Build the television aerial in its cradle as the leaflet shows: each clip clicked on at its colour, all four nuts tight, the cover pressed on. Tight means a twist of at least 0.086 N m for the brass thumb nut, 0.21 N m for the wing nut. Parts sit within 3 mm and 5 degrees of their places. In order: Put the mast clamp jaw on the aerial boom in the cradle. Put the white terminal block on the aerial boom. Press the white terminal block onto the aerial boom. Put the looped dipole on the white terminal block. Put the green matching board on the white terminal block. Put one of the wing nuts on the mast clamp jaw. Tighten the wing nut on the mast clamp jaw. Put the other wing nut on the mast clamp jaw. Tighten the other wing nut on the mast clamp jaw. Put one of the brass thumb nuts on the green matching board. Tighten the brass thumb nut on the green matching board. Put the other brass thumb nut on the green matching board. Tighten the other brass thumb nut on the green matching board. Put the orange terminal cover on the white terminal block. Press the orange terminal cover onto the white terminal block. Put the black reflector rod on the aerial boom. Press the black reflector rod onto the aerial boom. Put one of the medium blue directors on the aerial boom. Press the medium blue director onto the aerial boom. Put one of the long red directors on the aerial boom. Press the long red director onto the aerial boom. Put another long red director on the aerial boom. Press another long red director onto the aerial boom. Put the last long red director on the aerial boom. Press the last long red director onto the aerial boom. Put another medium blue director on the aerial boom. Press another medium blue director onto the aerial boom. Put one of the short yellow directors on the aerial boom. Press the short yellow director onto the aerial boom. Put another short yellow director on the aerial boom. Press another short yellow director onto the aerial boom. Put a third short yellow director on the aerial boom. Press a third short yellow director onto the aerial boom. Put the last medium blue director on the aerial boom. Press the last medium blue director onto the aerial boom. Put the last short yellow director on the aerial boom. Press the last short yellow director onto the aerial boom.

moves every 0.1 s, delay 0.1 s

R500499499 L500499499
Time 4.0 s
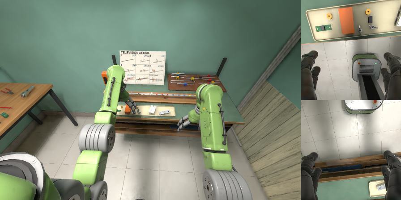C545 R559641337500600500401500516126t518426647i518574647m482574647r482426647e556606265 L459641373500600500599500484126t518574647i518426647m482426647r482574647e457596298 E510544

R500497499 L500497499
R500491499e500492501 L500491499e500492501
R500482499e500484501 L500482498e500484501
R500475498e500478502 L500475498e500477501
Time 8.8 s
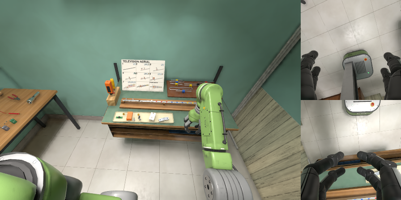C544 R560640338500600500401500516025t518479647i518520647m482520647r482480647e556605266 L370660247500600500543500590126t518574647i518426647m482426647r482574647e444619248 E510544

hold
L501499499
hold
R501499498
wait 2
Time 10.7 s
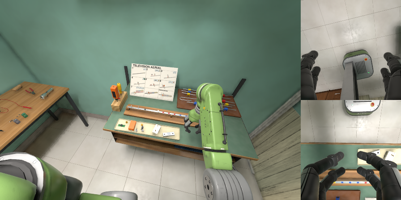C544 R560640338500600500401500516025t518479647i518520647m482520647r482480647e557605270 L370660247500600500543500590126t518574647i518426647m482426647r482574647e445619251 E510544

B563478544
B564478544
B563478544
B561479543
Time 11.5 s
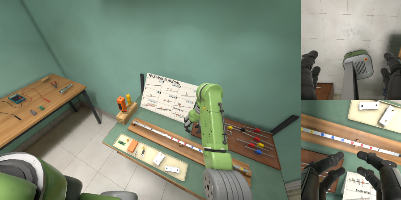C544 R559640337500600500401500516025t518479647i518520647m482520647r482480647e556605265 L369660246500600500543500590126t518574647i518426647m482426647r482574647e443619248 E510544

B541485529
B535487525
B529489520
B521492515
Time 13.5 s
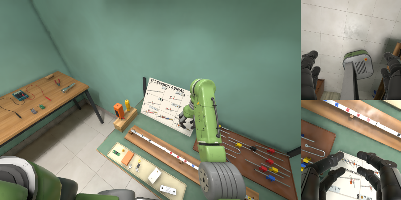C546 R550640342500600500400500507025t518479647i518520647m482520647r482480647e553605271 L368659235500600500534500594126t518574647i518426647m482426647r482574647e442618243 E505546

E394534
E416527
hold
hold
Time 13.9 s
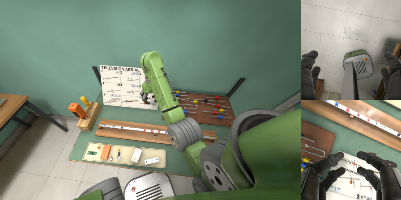C555 R494637353500600500408500461025t518479647i518520647m482520647r482480647e528602290 L380656176500600500489500599126t518574647i518426647m482426647r482574647e442615216 E478554

hold
hold
hold
hold
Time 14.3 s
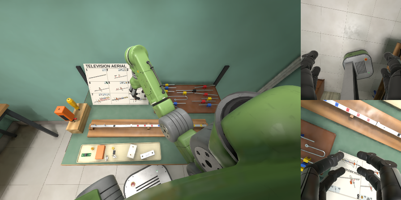C556 R488636352500600500410500457025t518479647i518520647m482520647r482480647e526601291 L383656170500600500484500599126t518574647i518426647m482426647r482574647e443615213 E475555

hold
R502508494500497500500t500496500i500505500m500505500r500495500
R504518488500494500500
R506530478500489500500
R507536469500483500500
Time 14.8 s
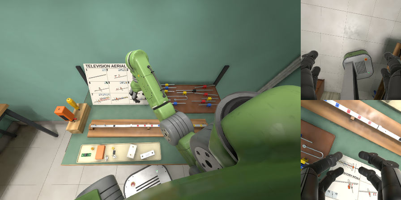C556 R489643348500600500414500449033t518476647i518525647m482525647r482475647e528607287 L383656170500600500484500599126t518574647i518426647m482426647r482574647e443615213 E475555

R509537458500477500500
R511533452500473500500
R512525447500469500500
R512518444499466500500e529511458
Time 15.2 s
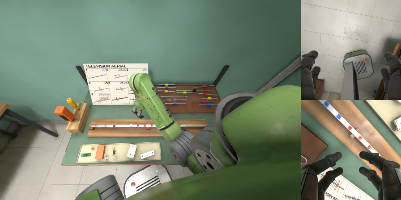C556 R493657329500600501440501420034t518475647i518525647m482525647r482475647e538618270 L383656170500600500484500599126t518574647i518426647m482426647r482574647e443615213 E475555

R512512442499465500500
R512510442499464500500
R512508441499464500500
R512509442499465500500
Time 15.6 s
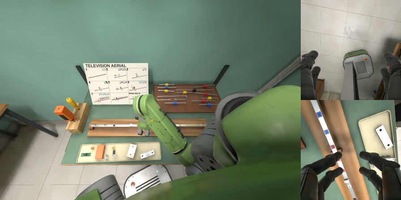C555 R498661304499600501487501401034t518475647i518525647m482525647r482475647e553618254 L383655170500600500484500599126t518574647i518426647m482426647r482574647e443615213 E475555

R512511445499466499500
R511513451499469499500
R507516467498479500500
R503517482498489500500
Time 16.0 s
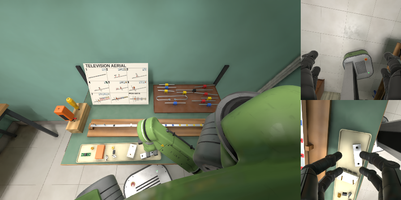C555 R503666285499600501529501404034t518475647i518525647m482525647r482475647e569622250 L383655170500600500484500599126t518574647i518426647m482426647r482574647e443615213 E475555

R500511493
R500504498499499500500
hold
hold
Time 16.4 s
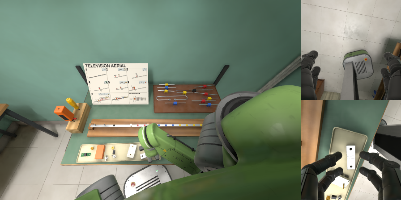C555 R503669283500600500533500406034t518475647i518525647m482525647r482475647e571623250 L383655170500600500484500599126t518574647i518426647m482426647r482574647e443615213 E475555

hold
hold
R500500501
R499501502
hold
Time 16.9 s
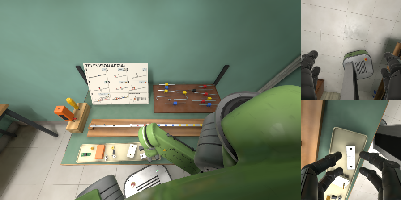C555 R503669283500600500533500405034t518475647i518525647m482525647r482475647e570623250 L383655170500600500484500599126t518574647i518426647m482426647r482574647e443615213 E475555

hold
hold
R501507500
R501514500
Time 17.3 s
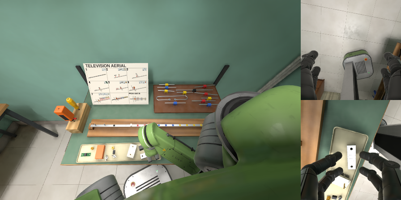C555 R503669283500600500533500405034t518475647i518525647m482525647r482475647e570624250 L383655170500600500484500599126t518574647i518426647m482426647r482574647e443615213 E475555

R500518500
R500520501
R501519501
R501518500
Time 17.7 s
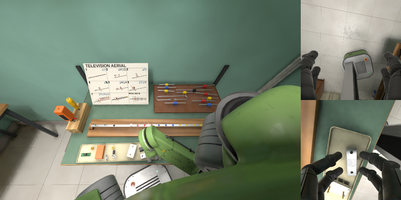C555 R503678283500600499533500405034t518475647i518525647m482525647r482475647e571627250 L383655170500600500484500599126t518574647i518426647m482426647r482574647e443615213 E475555

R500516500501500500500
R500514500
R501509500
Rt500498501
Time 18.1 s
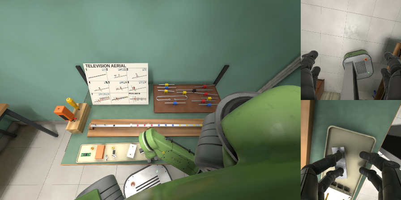C555 R502682284499600502532502405032t519477645i518525647m482525647r482477645e571629250 L383655170500600500484500599126t518574647i518426647m482426647r482574647e443615214 E475555

R502508499498500499500t500497502
Rt500496502r500497502
R502506499
R502500499r500496502
R502492499t500495502r500496502e496502500
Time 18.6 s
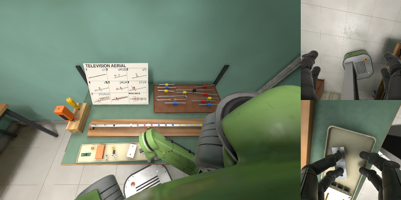C555 R502682283499600502532502405034t519475647i518525647m482525647r482475646e572629250 L383655170500600500484500599126t518574647i518426647m482426647r482574647e443615213 E475555

R501479501r500497502e494503501
R500470501t500501500r500500501e493499502
R500472500t500502499r500502499
R500480499
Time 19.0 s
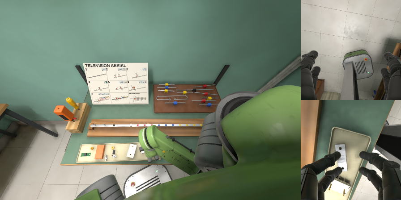C556 R503672283499600500532501405035t519474647i518525647m482525647r482473648e570628250 L383655170500600500484500599126t518574647i518426647m482426647r482574647e443614213 E475555

R501490500
hold
hold
R500500500
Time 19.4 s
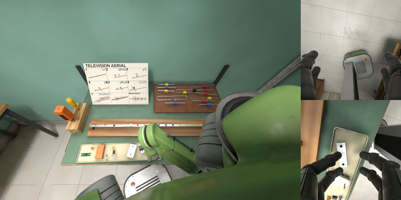C555 R503669283500600500532500405035t519475647i518525647m482525647r482475647e569627251 L383655170500600500484500599126t518574647i518426647m482426647r482574647e443615213 E475555

R500499500
R497496502
R492493503500499500500
R485500506500498500500
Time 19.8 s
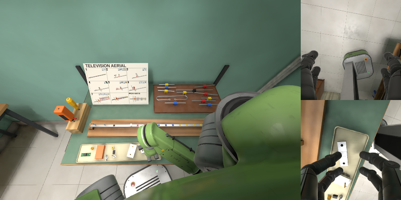C555 R502668284500600500533500405035t519475647i518525647m482525647r482475647e569627251 L383655170500600500484500599126t518574647i518426647m482426647r482574647e443615213 E475555

R480509509500497500500
R483512508
R490511505500499500500
R496507502
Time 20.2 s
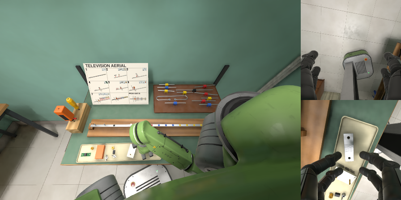C556 R494672286501600500536500407035t519475647i518525647m482525647r482475647e561629255 L383655170500600500484500599126t518574647i518426647m482426647r482574647e443615213 E475555

hold
hold
hold
R501509500e503500498
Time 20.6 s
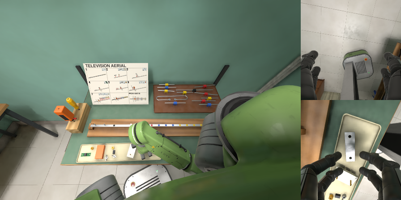C555 R494672287500600500536500407035t519475647i518525647m482525647r482475647e561630255 L383655170500600500484500599126t518574647i518426647m482426647r482574647e443615213 E475555

R501518500
R502522500
R501521500
R501520500
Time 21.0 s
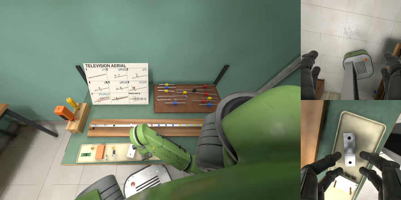C555 R494681286501600500536500407035t519475647i518525647m482525647r482475647e562632254 L383655170500600500484500599126t518574647i518426647m482426647r482574647e443615213 E475555

R501517500
R501510500
hold
hold
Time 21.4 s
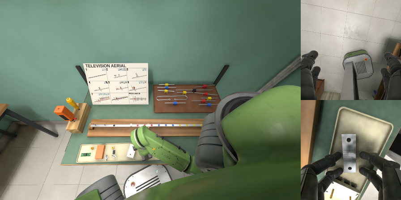C555 R494685287500600500536500407034t519474647i518525646m482525646r482475646e563634254 L383655170500600500484500599126t518574647i518426647m482426647r482574647e443615213 E475555

Rt500501500
R501503500t500503500i500498501m500498501r500502501
R501500500500499500500t500505500i500496500m500496500r500504500
R501498500t500505500
R500498501t500505500i500495500m500495500r500505500
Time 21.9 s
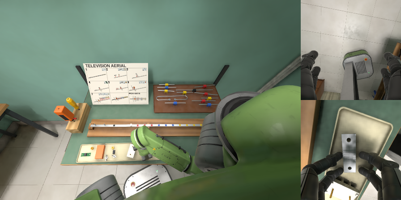C555 R494684286500600500537500407028t519479647i518522646m482522646r482478647e563634254 L383655170500600500484500599126t518574647i518426647m482426647r482574647e443615213 E475555

R500498501t500504500i500496500m500496500r500505500
Rt500501500i500499500m500499500r500502500
Rt500506498i500491497m500492497r500508497
Rt500512495i500482493m500483493r500517493
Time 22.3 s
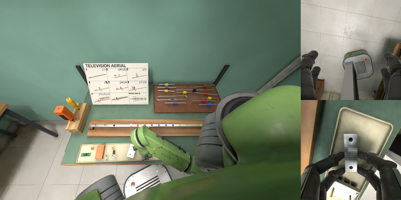C555 R494684286500600500537500407023t519481647i518520646m482520646r482480647e563633254 L383655170500600500484500599126t518574647i518426647m482426647r482574647e443615213 E475555

Rt500516493i500477490m500478490r500522490
Rt500516493r500521491
Rm500478491r500521491
R501498500i500478490
R499490501
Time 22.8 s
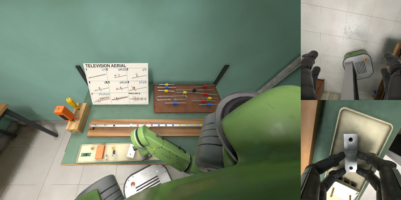C555 R494684286500600500537500407020t519482646i518519646m482518645r482482645e563633254 L383655170500600500484500599126t518574647i518426647m482426647r482574647e443615213 E475555

R495480503500501500500
R484473509500503500500
R471471516500505500500
R458476523500506500500
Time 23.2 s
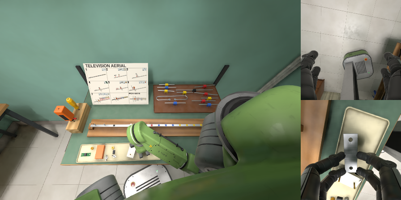C555 R487674290500600500533500406020t519482646i518518645m482518645r482482645e554631258 L383655170500600500484500599126t518574647i518426647m482426647r482574647e443615213 E475555

R451485527500507499500
R449490528500508500500e447490526 Le500501500
R449491528500508501500
R449491528500507501500
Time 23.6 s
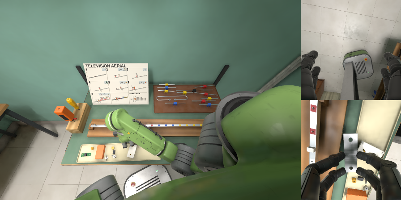C556 R466669301501600500523499403020t519482646i518518645m482518645r482482645e532628269 L383656170500600500484500599126t518574647i518426647m482426647r482574647e443616213 E475555

R449492528501507501500
R449491528501508501500
R449492528501508501500
R451492528501507502500
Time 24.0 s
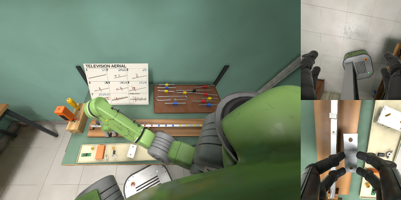C556 R444666313502600500512499401020t519482646i518518645m482518645r482482645e510623280 L383656170500600500484500599126t518574647i518426647m482426647r482574647e443616213 E475555

R456494524501507502500
R467498518501505502500
R480502511501503502500
R491503505
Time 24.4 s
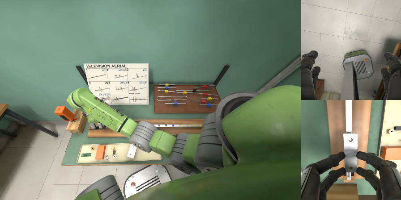C556 R430665320501600500504500400020t519482646i518518645m482518645r482482645e497618287 L383656170500600500484500599126t518574647i518426647m482426647r482574647e444616213 E475555

hold
hold
hold
hold
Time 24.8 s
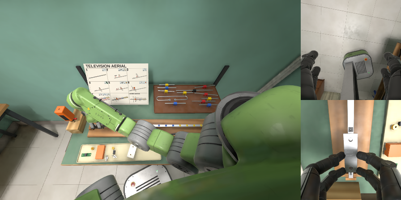C556 R428666321500600500504500400020t519482646i518518645m482518645r482482645e496619287 L383656170500600500484500599126t518574647i518426647m482426647r482574647e443615213 E475555

R501499500
R496499500500501499500
R488500500500501498500
R481501499500500497500
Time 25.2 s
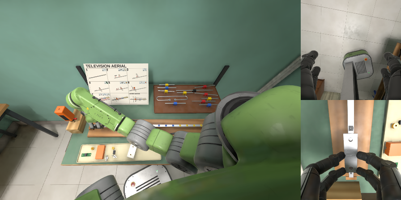C556 R427666321501600500503500400020t519482646i518518645m482518645r482482645e495618287 L383656170500600500484500599126t518574647i518426647m482426647r482574647e443616213 E475555

R479501499500500496500
R484500500
R493499499
hold
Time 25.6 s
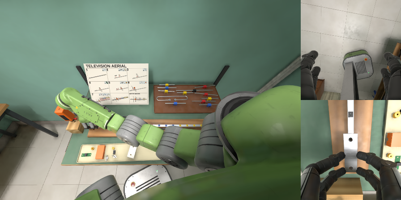C556 R420666321506600500503500400020t519482646i518518645m482518645r482482645e486612289 L383656170500600500484500599126t518574647i518426647m482426647r482574647e444616213 E475555

hold
hold
hold
R501500500
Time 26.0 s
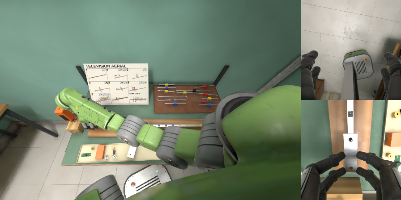C556 R419666321505600500503500400020t519482646i518518645m482518645r482482645e486612289 L383656170500600500484500599126t518574647i518426647m482426647r482574647e443615213 E475555

R500502500
R501504500
R502504500
R502503500
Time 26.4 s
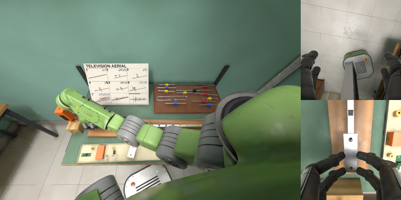C556 R419668321506600500503500400020t519482646i518518645m482518645r482482645e486613289 L383656170500600500484500599126t518574647i518426647m482426647r482574647e444616213 E475555

R501502499500500500500
R501502499
R501503499
R501503500
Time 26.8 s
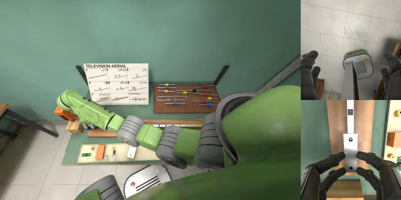C556 R419670321506600500503500400020t519482646i518518645m482518645r482482645e486613289 L383656170500600500484500599126t518574647i518426647m482426647r482574647e444616213 E475555

R502504500
R502505500
R502505499
R501504499
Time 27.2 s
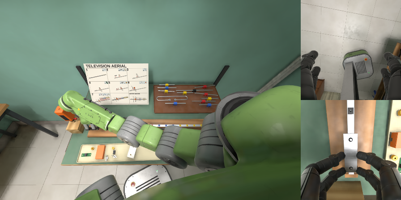C556 R419672321506600500503500400020t519482646i518518645m482518645r482482645e486614289 L383656170500600500484500599126t518574647i518426647m482426647r482574647e444615213 E475555

R501504499
R501505500
R502505500
R502504500
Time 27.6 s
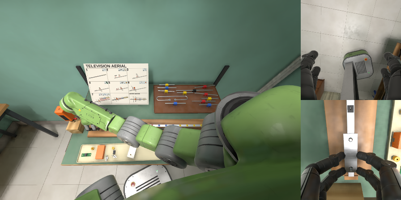C556 R419674321506600500503500400020t519482646i518518645m482518645r482482645e486615289 L383656170500600500484500599126t518574647i518426647m482426647r482574647e444616213 E475555

Rt500516493m500479492
R501500499
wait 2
Rt500512495i500483493m500484494r500516494
Rt500504498i500494498m500494498r500506498
Rt500499500i500501500m500501500r500499500
Rt500499500i500501500m500501500r500499500
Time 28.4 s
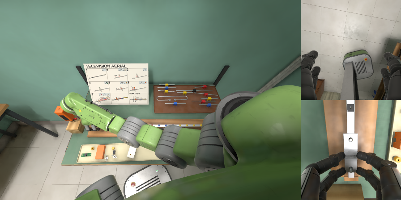C556 R419675321505600500503500400022t519481646i518519646m482519645r482481646e486615289 L383656170500600500484500599126t518574647i518426647m482426647r482574647e443616213 E475555

Rt500499500i500502500m500502500r500499500
Rt500498500i500502500m500502500r500498500
Rt500497500i500503500m500503500r500497500
Ri500502500m500502500
Rt500497500m500502500
